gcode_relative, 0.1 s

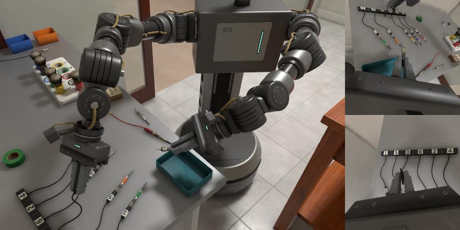R 753 -523 98, 53 -24 -81, -53 -84 -9, 10. L 638 -284 97, 3 -84 -54, -98 -14 17, 7. Camera 1113 -308 645, -74 2 -67, 3 100 0

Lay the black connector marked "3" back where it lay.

T1 G91 G1 X-9.2 Y6.8 Z-9.4 A1.2 B3.5 C-0.4 S0.0
T2 G91 G1 X0.0 Y0.0 Z0.0 A0.0 B0.0 C0.0 S0.4
